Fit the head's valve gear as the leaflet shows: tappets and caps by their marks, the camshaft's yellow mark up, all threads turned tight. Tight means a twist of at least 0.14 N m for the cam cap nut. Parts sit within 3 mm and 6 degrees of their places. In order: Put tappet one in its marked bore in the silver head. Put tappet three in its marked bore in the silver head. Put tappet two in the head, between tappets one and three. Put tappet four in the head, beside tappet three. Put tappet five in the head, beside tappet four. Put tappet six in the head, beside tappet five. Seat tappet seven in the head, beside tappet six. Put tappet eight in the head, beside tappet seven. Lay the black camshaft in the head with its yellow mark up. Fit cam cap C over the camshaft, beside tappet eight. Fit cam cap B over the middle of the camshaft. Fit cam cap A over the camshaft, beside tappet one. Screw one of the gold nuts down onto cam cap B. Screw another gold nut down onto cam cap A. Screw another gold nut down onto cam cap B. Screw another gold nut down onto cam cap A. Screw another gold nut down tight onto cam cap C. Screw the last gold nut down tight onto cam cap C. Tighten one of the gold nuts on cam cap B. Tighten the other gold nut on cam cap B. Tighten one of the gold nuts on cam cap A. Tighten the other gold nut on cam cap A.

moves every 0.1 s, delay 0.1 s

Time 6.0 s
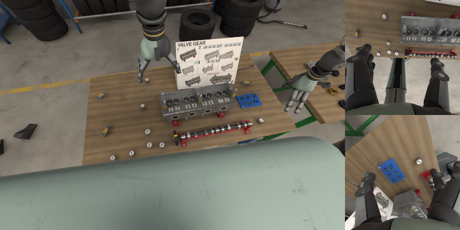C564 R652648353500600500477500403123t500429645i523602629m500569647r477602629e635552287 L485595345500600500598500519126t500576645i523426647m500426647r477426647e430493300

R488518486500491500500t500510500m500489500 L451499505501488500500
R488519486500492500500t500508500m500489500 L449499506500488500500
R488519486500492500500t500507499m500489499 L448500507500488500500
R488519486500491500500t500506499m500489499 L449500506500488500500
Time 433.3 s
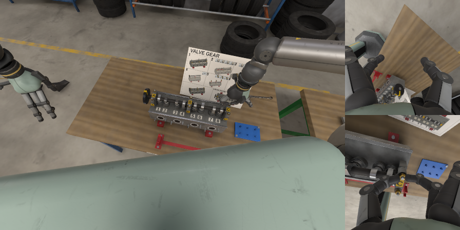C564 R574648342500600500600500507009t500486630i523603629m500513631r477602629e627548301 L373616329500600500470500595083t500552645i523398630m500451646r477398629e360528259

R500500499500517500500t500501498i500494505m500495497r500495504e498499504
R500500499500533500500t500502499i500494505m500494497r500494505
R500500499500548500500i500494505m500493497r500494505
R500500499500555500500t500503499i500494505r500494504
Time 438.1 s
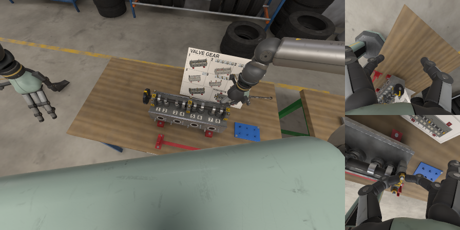C564 R574649341500600500599500515008t500485628i523595635m500512630r477594636e627548301 L373617329500600500470500595083t500552645i523398630m500451646r477398629e360528260

R500500499500551499500t500505498i500494504m500492496r500494504e499500502
R500500499500552499500i500493504m500491496r500494504
R500500499500552500500t500506497i500493504m500490495r500495503
R500500499500552500500i500493504r500493504
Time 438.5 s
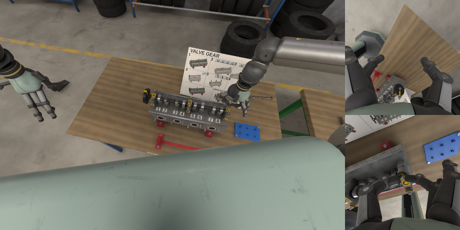C564 R574648341500600500581500442008t500486628i523587640m500512631r477587640e627548301 L373617329500600500470500595083t500552645i523398630m500451646r477398629e360528260

R500500500500551499500i500494503m500489494r500494503
R500500500500552499500i500494503r500494503e498500503
R500500500500552500500
R500500500500552500500
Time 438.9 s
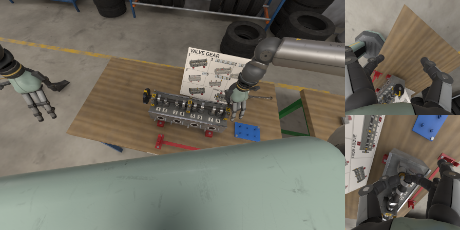C564 R574648341500600500517500401008t500486629i523580644m500512631r477580644e627550301 L373617329500600500470500595083t500552645i523398630m500451646r477398629e360528260

R501500500500551500500
R501500500500550500500t500504498m500492496
R501500500500538499500t500501500m500497499
R501500500500525499500t500499500i500501500m500501500r500501500
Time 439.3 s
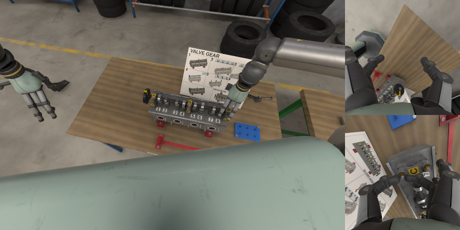C564 R574649341500600500446500416008t500486629i523579645m500512631r477579644e628551300 L373617329500600500470500595083t500552645i523398630m500451646r477398629e360528260

R501500500500512500500e498498503
Rt500498500m500501500
Rt500498500m500501500r500499500
Rt500496500i500499500m500503500r500499500
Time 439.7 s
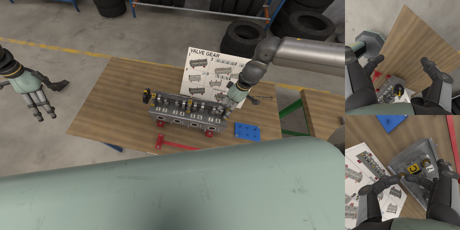C564 R574648342500600500433500426010t500485629i523580645m500513631r477580644e628550301 L373616329500600500470500595083t500552645i523398630m500451646r477398629e360528260

Rt500496500m500505500
Rm500505500
R500500498500498500500i500509495m500503500r500509495
R500499498500492500500i500514492m500501500r500516491
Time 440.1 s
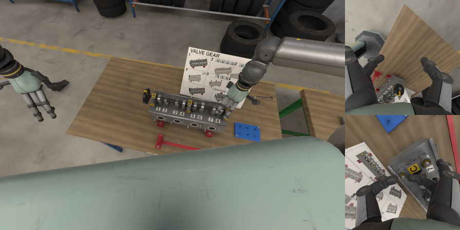C564 R574648341500600500434500425019t500481629i523580644m500518631r477580644e628550300 L373616329500600500470500595083t500552645i523398630m500451646r477398629e360528259

R500498498501483500500i500514492r500516490
R500498499501468500500i500513491r500514490
R500499499500455500500i500511492r500510493
R500499499500450500500i500509493
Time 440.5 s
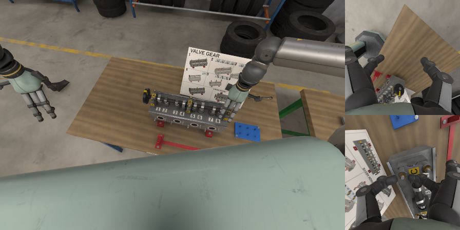C564 R574648341500600500465500406020t500481629i523595635m500518631r477597634e628550300 L373616329500600500470500595083t500552645i523398630m500451646r477398629e360528259

R500499499500449501500r500504497e498495503
R500499499500448501500
R500499499500448500500
R501500498500449500500
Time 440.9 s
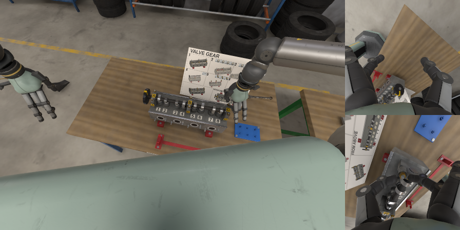C564 R574648341500600500540500409020t500481629i523602630m500518631r477603629e628549301 L373617329500600500470500595083t500552645i523398630m500451646r477398629e360528259

R501499499500448500500
R500499499500448500500e498496503
R500500499500451501500t500501500m500498500
R500501499500462501500t500505500m500495500
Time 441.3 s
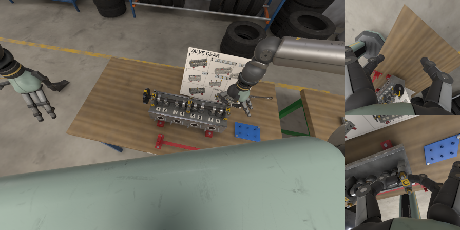C564 R573648341500600500593500463020t500481629i523602630m500518631r477602629e627548301 L373616329500600500470500595083t500552645i523398630m500451646r477398629e360528259

R501502499501475500500
R501501499501488500500m500495500
Rt500503500m500495500
R500499499t500503500
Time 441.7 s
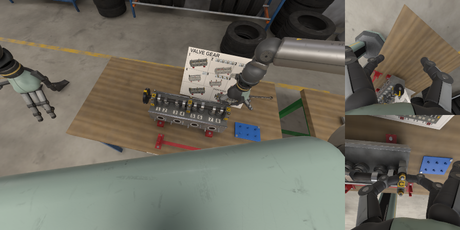C564 R574648341500600500600500494011t500485629i523602630m500513631r477602629e627548301 L373616329500600500470500595083t500552645i523398630m500451646r477398629e360528259

R500500499500501500500t500503500m500500499
R500500499500508500500t500500499m500496498
R500500499500517500500t500502498i500495504m500492496r500497503
R500500499500532500500t500504497i500494505m500489494r500493506e498500503
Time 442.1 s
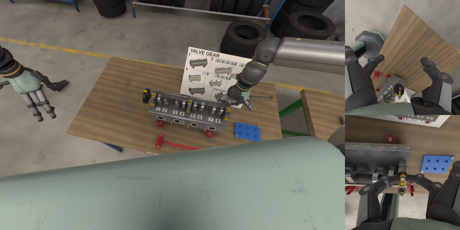C564 R574648341500600500599500485009t500486629i523602630m500513631r477602629e627548301 L373616329500600500470500595083t500552645i523398630m500451646r477398629e360528259

R500499499500545500500i500494505
R500499499500551500500t500505497i500494505m500489494r500493505
R500499499500552500500i500494505m500489495r500493505
R500499499500552500500i500493505r500493505
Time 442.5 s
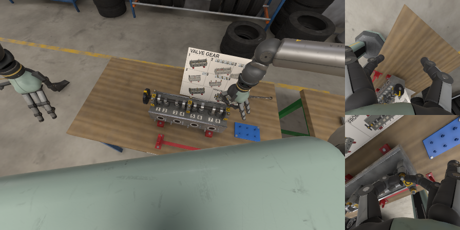C564 R574649341500600500568500427007t500486628i523595636m500511630r477594636e627549301 L373617329500600500470500595083t500552645i523398630m500451646r477398629e360528260

R500500499500551500500i500494504r500493504e498500503
R500500500500551500500r500493504
R500500500500552500500i500496502
R500500500499552500500i500496502r500494503
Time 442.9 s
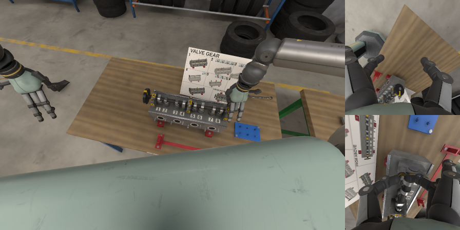C564 R574649341500600500498500400007t500486628i523588640m500511631r477586641e628550300 L373617329500600500470500595083t500552645i523398630m500451646r477398629e360528260

R500500500499550500500t500504498i500497501m500492496r500496502
R501500499500538499500t500501499i500501499m500497498r500499500
R501500499500524499500t500499500i500503498m500501500r500503498
R501500499500512500500i500503499r500504498
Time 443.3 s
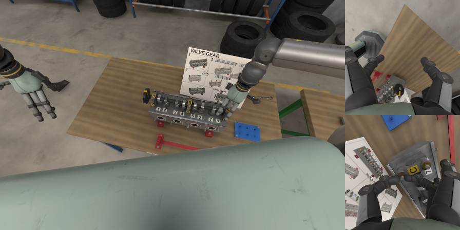C564 R574649341500600500439500421007t500486628i523585641m500511631r477582643e628551300 L373617329500600500470500595083t500552645i523398630m500451646r477398629e360528260

Rt500498500m500501500
Rm500501500
R500499499500500500500t500496500m500503500
Rt500496500i500505497m500506500r500505497
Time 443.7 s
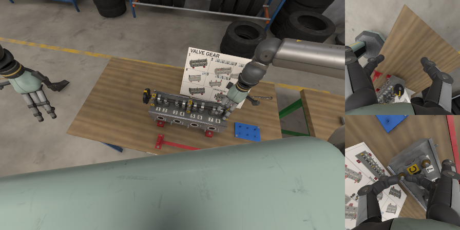C564 R574649341500600500433500425011t500484628i523588640m500513631r477586641e628552300 L373617329500600500470500595083t500552645i523398630m500451646r477398629e360528260

Ri500508494r500511493
Ri500511491m500503500r500512491
R501499499500499500500t500499501i500510492r500510492
R501499499500492500500r500507494
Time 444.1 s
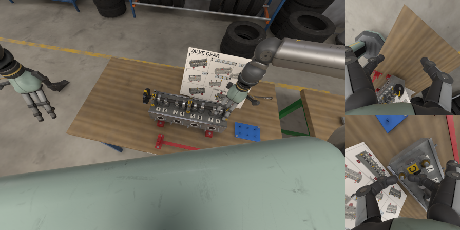C564 R574649341500600500434500425019t500481628i523596634m500518631r477596634e628552300 L373617329500600500470500595083t500552645i523398630m500451646r477398629e360528259

R500498500500483500500i500504496e499495502
R500498500500469500500
R500498499500458500500i500501499
R500499499500452500500r500501499
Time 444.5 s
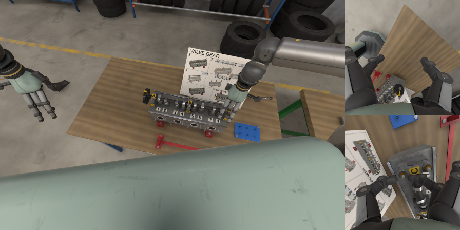C564 R574649342500600500463500407020t500480629i523601630m500518631r477602630e627551301 L373617329500600500470500595083t500552645i523398630m500451646r477398629e360528259

R501499499500451501500
R501500499500451501500e498496503
R501500498501450500500
R500499499501451500500
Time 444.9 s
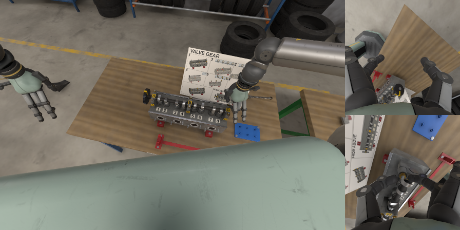C564 R574649342500600500535500406020t500480629i523602629m500518631r477602629e627550301 L373617329500600500470500595083t500552645i523398630m500451646r477398629e360528259

R500499498500451500500
R500499499500451500500
R500500499500453500500t500502500m500498500e498496503
R500501499500464501500t500505500m500495500
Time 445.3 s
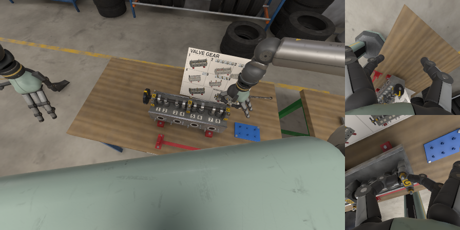C564 R574649341500600500589500454020t500480629i523602629m500518631r477602629e627549301 L373617329500600500470500595083t500552645i523398630m500451646r477398629e360528259

R500501499500476501500m500495500
R501501499500488500500t500504500m500495500
Rt500504500m500495500
Rm500500499
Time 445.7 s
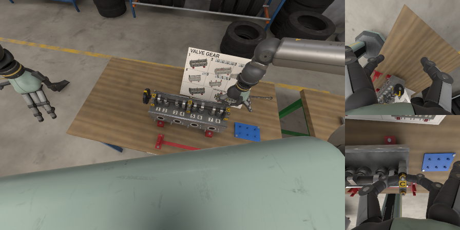C564 R574649341500600500599500484010t500485629i523602629m500513631r477602629e627548301 L373617329500600500470500595083t500552645i523398630m500451646r477398629e360528259

R500500499500502500500t500500499m500498499
R500500499500508500500t500501497i500497503m500494496r500497503
R500500499500517500500t500503497i500494505m500490495r500494505
R500499499500531500500t500504497i500494505m500490495r500494505
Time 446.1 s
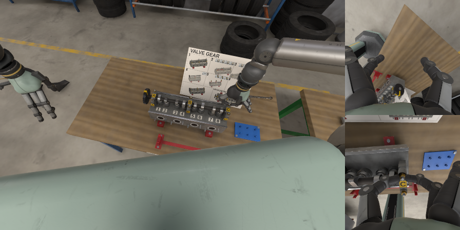C564 R574649341500600500597500475008t500486628i523601630m500512630r477602630e627548301 L373617329500600500470500595083t500552645i523398630m500451646r477398629e360528259

R500499499500543500500t500505498i500494505m500489495r500494505
R499499500500548500500i500494505r500494505e499500502
R499499500500549499500i500494505r500493505
R499500500500549499500i500494504r500493505
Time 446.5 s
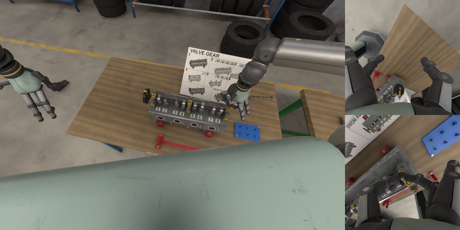C564 R574649341500600500564500423008t500486628i523594636m500512631r477594636e627549301 L373616329500600500470500595083t500552645i523398630m500451646r477398629e360528260

R500500500500550500500i500496503m500489494r500493504
R500500500501549500500i500497502r500493504
R500500500500549500500i500497502
R500500500500549500500i500499501r500494503e498499503
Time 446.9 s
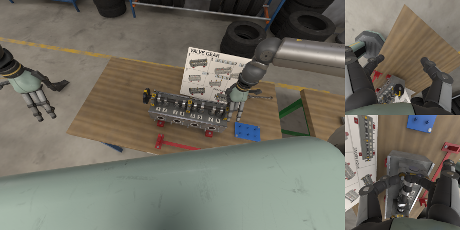C564 R574649342500600500494500400007t500487628i523589640m500512631r477586641e628550301 L373616329500600500470500595083t500552645i523398630m500451646r477398629e360528260

R500500500500547500500t500503498m500492495r500496502
R500500500500536500500t500501500m500497499r500501500
R500500500500524500500t500499500m500501500r500503498
R500500500500512500500i500501499r500503498
